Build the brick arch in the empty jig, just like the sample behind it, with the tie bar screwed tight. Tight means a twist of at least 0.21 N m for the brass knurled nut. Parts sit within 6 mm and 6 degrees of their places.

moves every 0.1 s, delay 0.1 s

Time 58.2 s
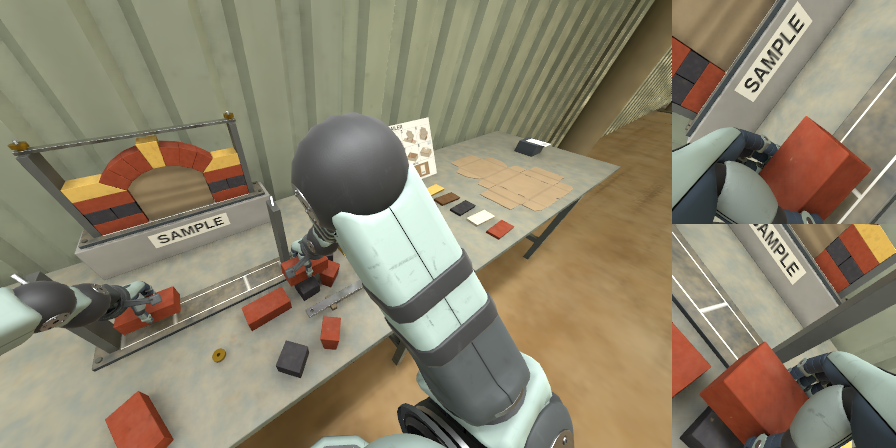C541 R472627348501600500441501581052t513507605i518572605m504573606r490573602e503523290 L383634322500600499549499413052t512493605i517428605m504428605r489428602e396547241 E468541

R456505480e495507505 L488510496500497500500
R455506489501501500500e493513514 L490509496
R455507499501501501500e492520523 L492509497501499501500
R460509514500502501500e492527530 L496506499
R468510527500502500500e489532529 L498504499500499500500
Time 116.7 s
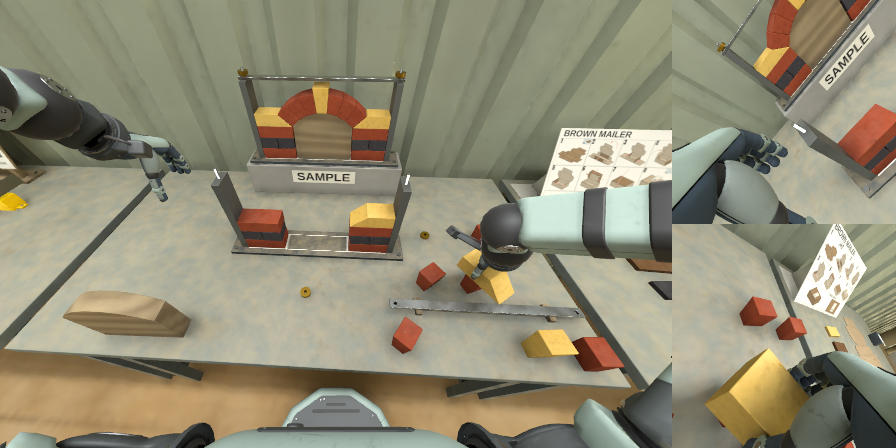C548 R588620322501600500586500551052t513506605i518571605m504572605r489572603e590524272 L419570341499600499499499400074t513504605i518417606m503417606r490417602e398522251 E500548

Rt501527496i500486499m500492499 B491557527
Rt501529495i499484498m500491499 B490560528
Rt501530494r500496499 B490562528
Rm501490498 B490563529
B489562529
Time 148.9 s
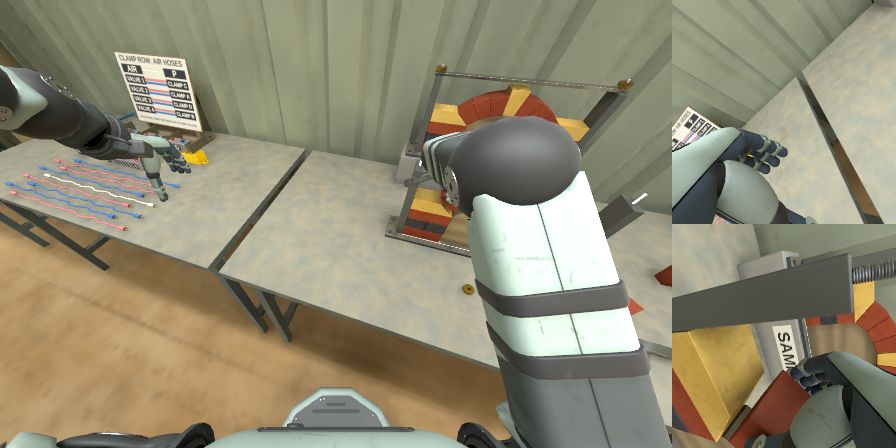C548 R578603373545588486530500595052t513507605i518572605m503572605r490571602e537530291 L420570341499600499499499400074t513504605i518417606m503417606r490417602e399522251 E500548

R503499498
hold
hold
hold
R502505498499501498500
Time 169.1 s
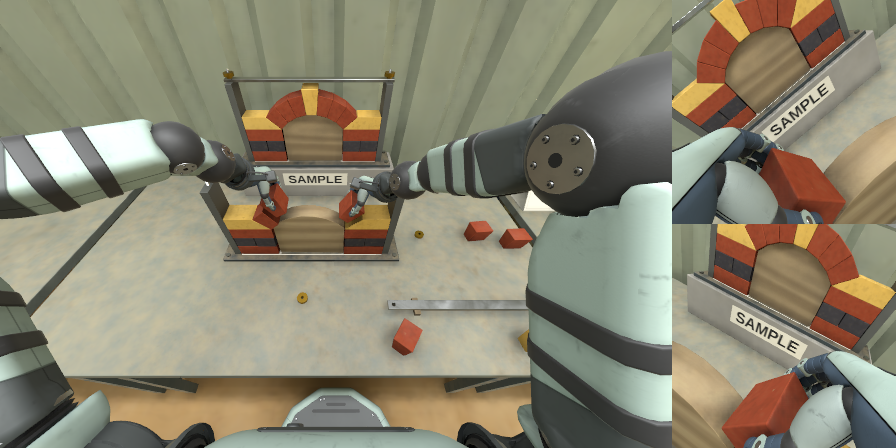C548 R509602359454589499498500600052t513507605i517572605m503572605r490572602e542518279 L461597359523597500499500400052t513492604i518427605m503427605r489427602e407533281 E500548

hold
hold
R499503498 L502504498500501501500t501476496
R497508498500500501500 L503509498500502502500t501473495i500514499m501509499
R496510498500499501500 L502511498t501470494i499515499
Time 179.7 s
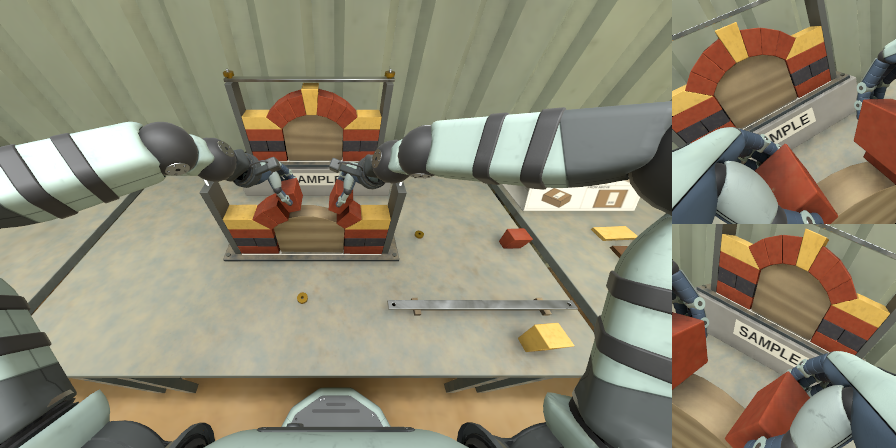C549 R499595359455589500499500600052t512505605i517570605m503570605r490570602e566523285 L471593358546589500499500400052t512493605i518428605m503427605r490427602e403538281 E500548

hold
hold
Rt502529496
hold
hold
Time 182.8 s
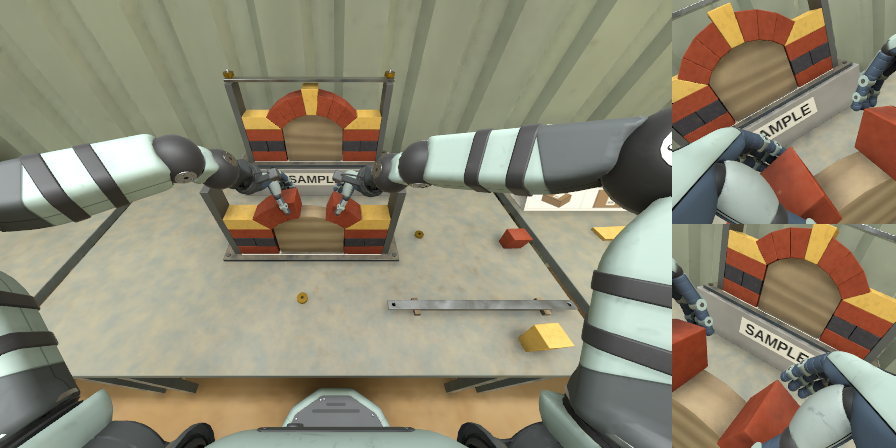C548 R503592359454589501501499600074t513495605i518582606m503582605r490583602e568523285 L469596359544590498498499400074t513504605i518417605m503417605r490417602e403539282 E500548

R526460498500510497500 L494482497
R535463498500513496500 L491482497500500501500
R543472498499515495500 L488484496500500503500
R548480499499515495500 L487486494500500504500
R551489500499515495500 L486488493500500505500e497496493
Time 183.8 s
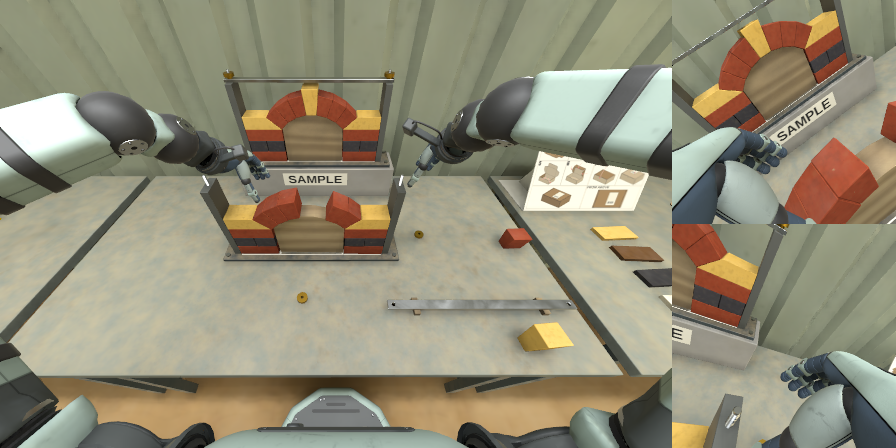C548 R551579361474595516550499586074t513495605i518582606m503582605r490583602e576514268 L454583354532595498499499400074t513504605i518417605m503417605r490417602e399533272 E500548

R550517500497515496500 L483490492500500505500
R549518501497515496500 L485489492500500505500
R548521501497515496500 L485488492500500505500
R547523500497515496500e506512516 L485488492501500506500
R546524500497515497500 L485489492501500506500
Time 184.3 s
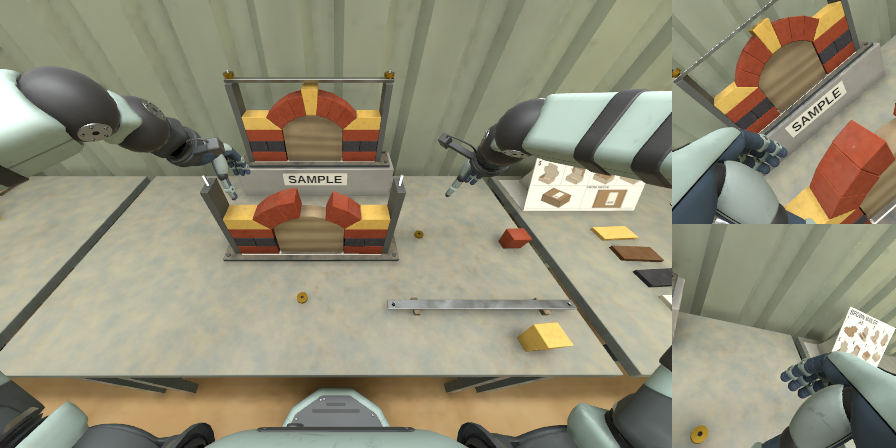C548 R579590362485598517573499568074t513495605i518582606m503582605r490583602e579518273 L445577350522598499499499400074t513504605i518417605m503417605r490417602e398530267 E500548

R545525500497515497500 L485490492500499505500
R545527500496515497500 L483490493500499505500
R544527501496515497500 L482490493500500505500
R543528501496515497500 L483491493500500505500
R544529501496515498500 L483491493500500505500
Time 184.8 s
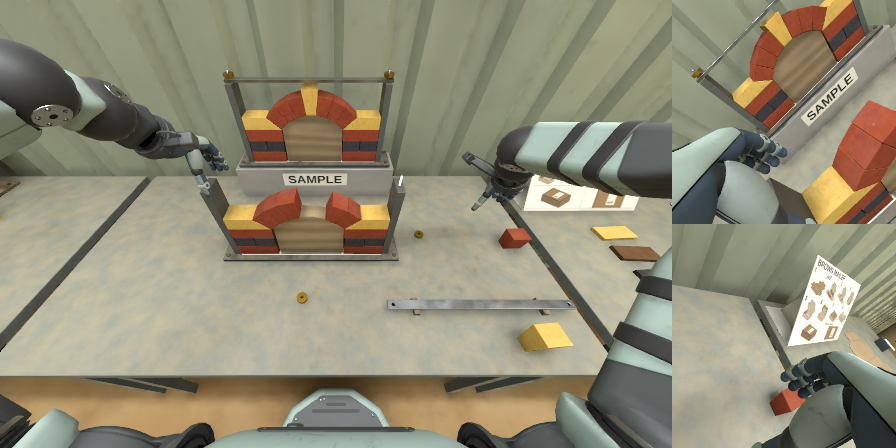C548 R606607363495599512591500542074t513495605i518582606m503582605r490583602e581528284 L434571346512599500500500400074t513504605i518417605m503417605r490417602e397528262 E500548

R545528501496515498500 L482492492500500505500
R545527501496515498500 L482493492500500505500
R544526502496515499500 L482494493500500505500
R545526502495515499500 L482495493500500505500
R542523502496513499500 L484498493500500505500
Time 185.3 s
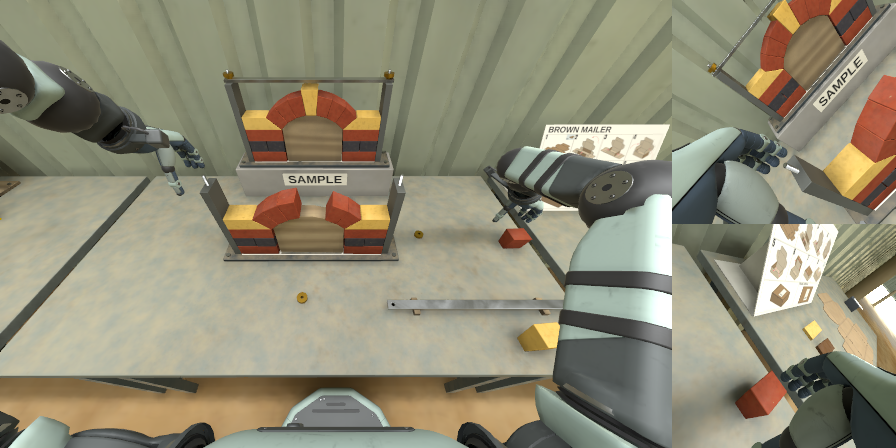C548 R629621365499600504599501516074t513495605i518582606m503582605r490583602e582548298 L425568343503600500500500400074t513504605i518417605m503417605r490417602e396527257 E500548

R537518502497512499500 L486501494500500504500
R528512502498508499500e497553514 L490503495e496505501
R518508502500504499500 L495505497
R509503500
R502500498500500500500 L499501498
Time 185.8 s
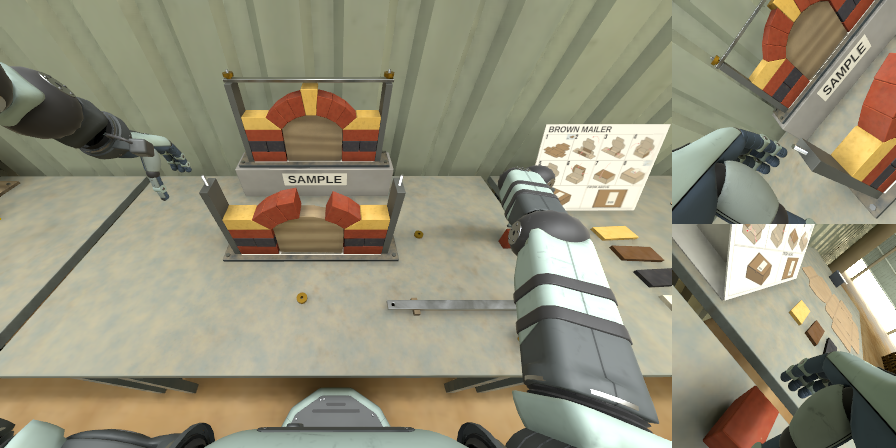C548 R643628366499600500600501503074t513495605i518582606m503582605r490583602e581571304 L420570341500600500499500400074t513504605i518417605m503417605r490417602e393529256 E500548

hold
hold
L500499499
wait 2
R499499497 L499499498
hold
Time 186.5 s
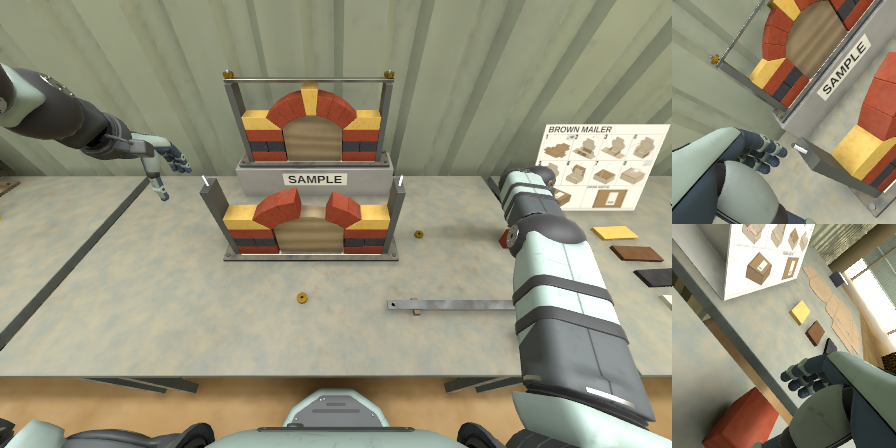C548 R643628366499600500600501504074t513495605i518582606m503582605r490583602e581571304 L420570341500600500499500400074t513504605i518417605m503417605r490417602e393529256 E500548

R499498497
hold
hold
R499505498t500503500i500498500m500497500r500497500
R499512497t500504501i500499500m500499500
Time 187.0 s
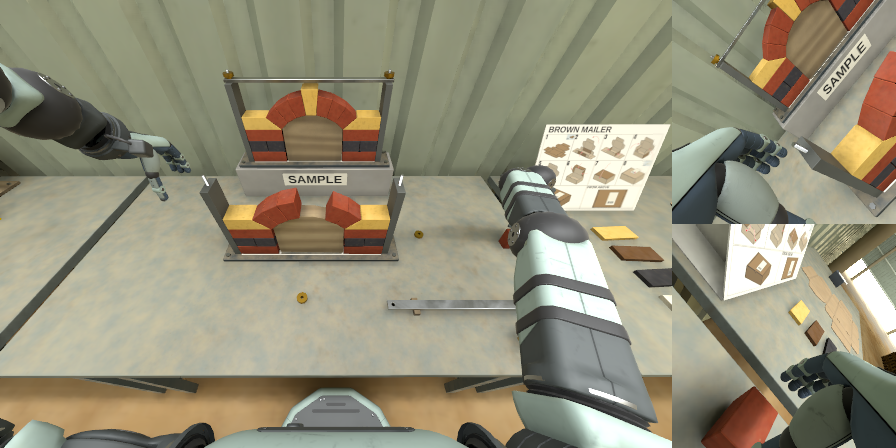C548 R642629366499600500600501504073t513496605i518582606m503582605r490582602e581571304 L420570341500600500500500400074t513504605i518417605m503417605r490417602e393529256 E500548

R500520497501499500500t500514502i500493501m500496500
R500525498t499501500i500499500m500499500
R500522497t500506500i500497500m500498500
R499515498t500493498i500503499r500499500
R499509498t500498499i500499500m500496500r500495500
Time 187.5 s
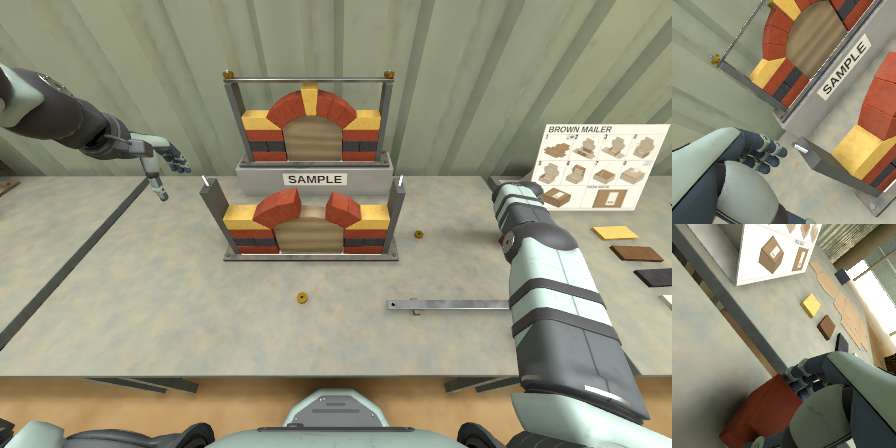C548 R642640366499600501600501504062t513503605i518578606m503579605r490580602e582577304 L420570341500600500500500400074t513504605i518417605m503417605r490417602e393529256 E500548

R499506498t500501499i500495500m500492500r500492500
Rt500507500i500491500m500490500r500489500
R500500498t500510500i500490500m500495500r500495500
Rt500504500i500497500m500501500r500495500
R499499497t500506500m500498500r500499500
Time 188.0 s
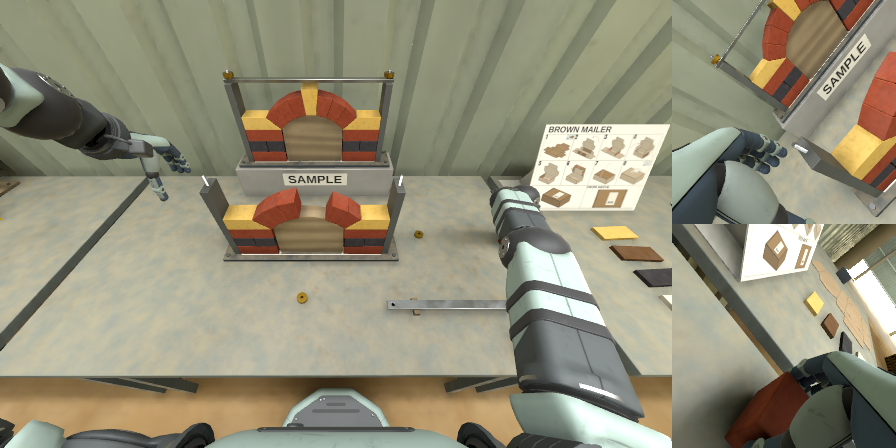C548 R643642366499600501600501504055t513504605i518571606m503572606r490571602e582579304 L420570341500600500500500400074t513504605i518417605m503417605r490417602e393529256 E500548

Rt501520499i500492500m500493499r500497500
Rt501533495i500483498m500489498r500496500
R499498498t502537492i500480497m500488498r500494499
R499493498i499480497
R498486497t502536491m501488497
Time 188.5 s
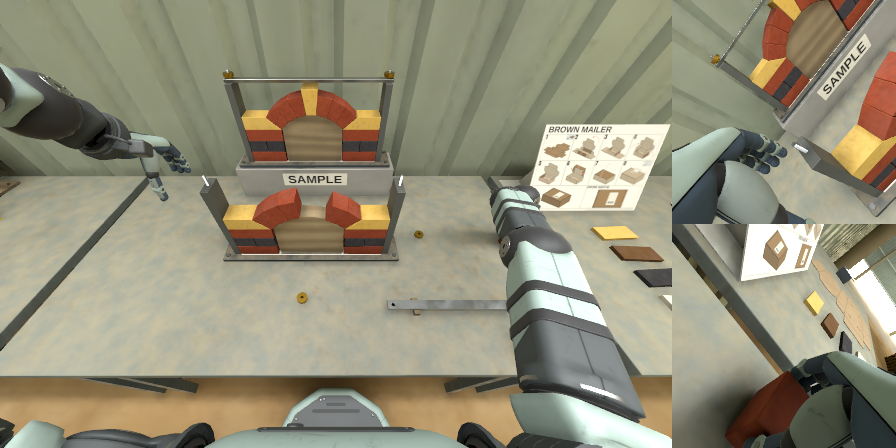C548 R642641366499600501600501504052t514506605i517571606m503571605r489571602e582578304 L420570341500600499500499400074t513504605i518417605m503417605r490417602e393529255 E500548

R489480494501497500500t501536491
R478477490501493500500i500480497r501494500
R466479487501489500500t500534492i500481497m501489498
R459483485502487500500t499530494i500483498m500490498r501495500e510450480
R457485486502486500500t499526496i500486499m500491499r500496500
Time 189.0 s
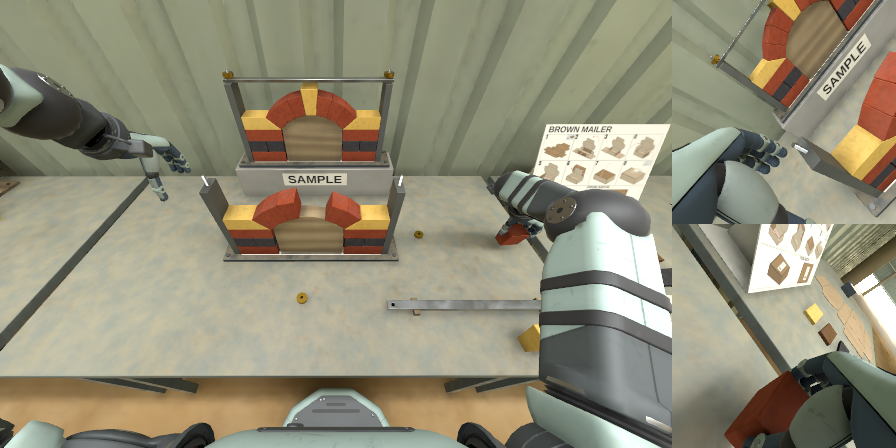C548 R627630361499600504597500522052t514506605i517571606m503571605r490570602e585551297 L420570341500600500500500400074t513504605i518417605m503417605r490417602e393529256 E500548

R458485486502485501500t498523497i500488499m500492499
R460484486502486501500t498521497i500489499m501493499
R460482487502486501500t498520498r500497500
R461482487501487501500t499521498
R464483487501488501500t500528495i500485498m500491498r501496499
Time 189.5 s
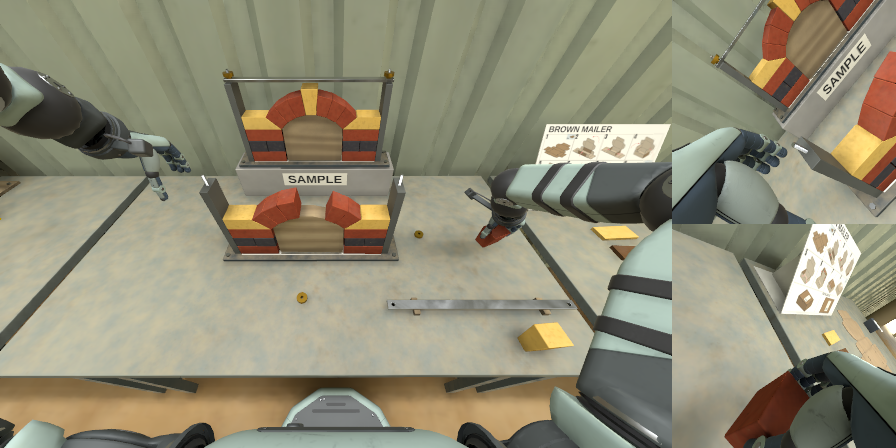C548 R607622355498600507589499545053t512505605i517571606m503571605r489571602e587533285 L420570341500600499500499400074t513504605i518417605m503417605r490417602e393529256 E500548

R471487490501491501500t501531494i500484498m500490498r501495499
R478491493500494501500t501533494i500483498
R489495496
R497498498t501532494i499484498r500495500
hold
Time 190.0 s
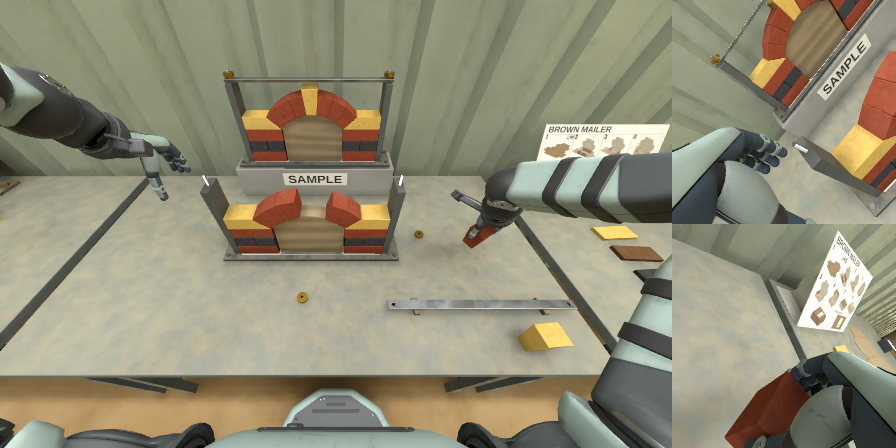C548 R597619351496600507584499554052t512506605i518570605m503571605r490571602e586528282 L420570341500600499500499400074t513504605i518417605m503417605r490417602e393529256 E500548

Rt501531494i499485498
hold
Rt501530495i500485498
hold
R501498500t501528495
hold
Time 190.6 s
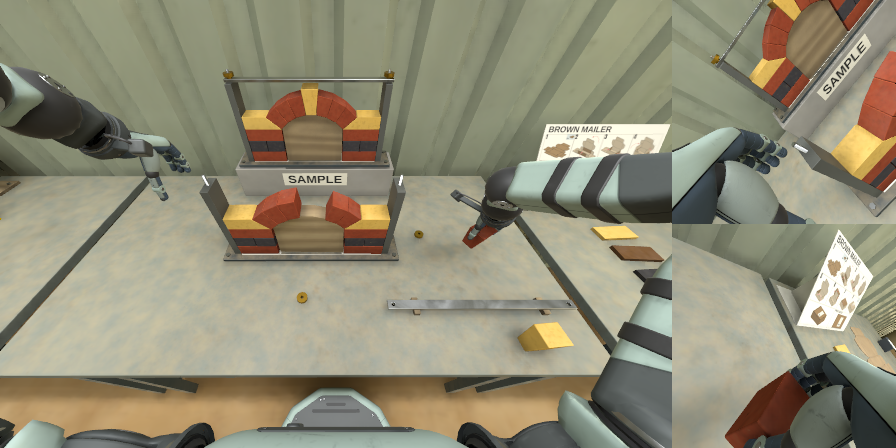C548 R597618352496600507584499554052t513506605i517571605m503571605r490571602e586528282 L420570341500600500500500400074t513504605i518417605m503417605r490417602e393529256 E500548

Rt501528496i500486499m500491499
R500499498
Rt501527496
B497503500
Rt501529495i500485498m501491498 B490513500
R498497497501500500500 B481526499
B474534499
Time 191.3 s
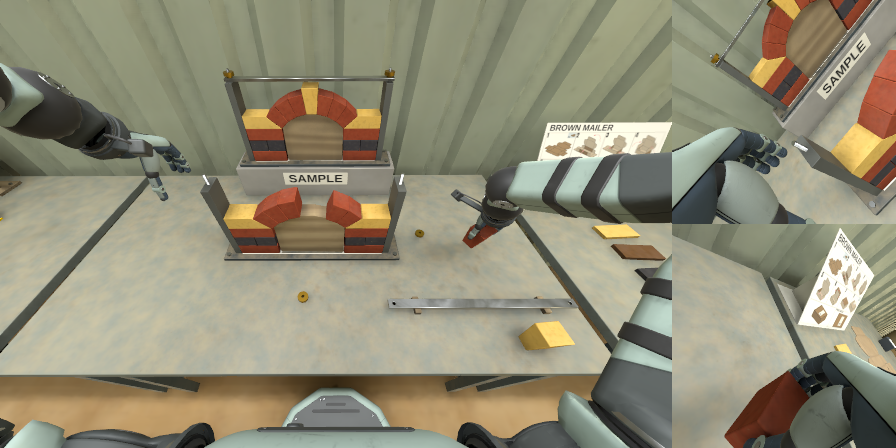C549 R596620351495600507584500554052t513506605i518571606m503571605r490571602e582528278 L419570341499600499500499400074t513504605i518417605m503417605r490417602e389529252 E500548

B472536500
R497496498 B476531500
L504500503500500501500 B484521500
Rt500528496
hold
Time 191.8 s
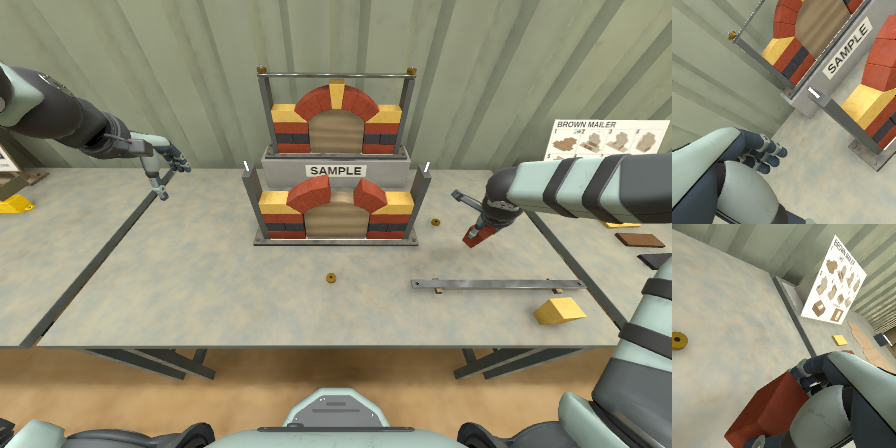C548 R598617353497600508584498554052t513506605i518571605m503571605r490571602e589529284 L421570343500600500500500400074t513504605i518417605m503417605r490417602e397528259 E500548

hold
hold
hold
Rt501530495
hold
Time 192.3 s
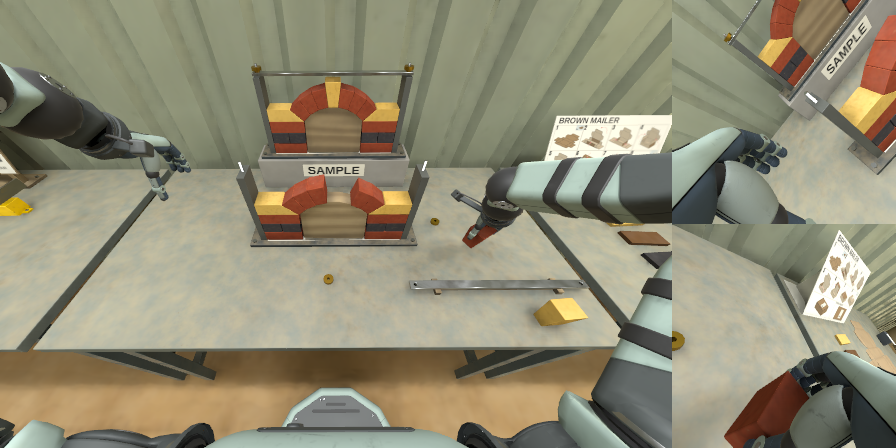C548 R597618352496600508584499554052t513505605i518570605m503570605r490570602e586528282 L420570341499600500500500400074t513504605i518417605m503417605r490417602e393529256 E500548

hold
hold
hold
R493494497500498500500
R484490496501496500500
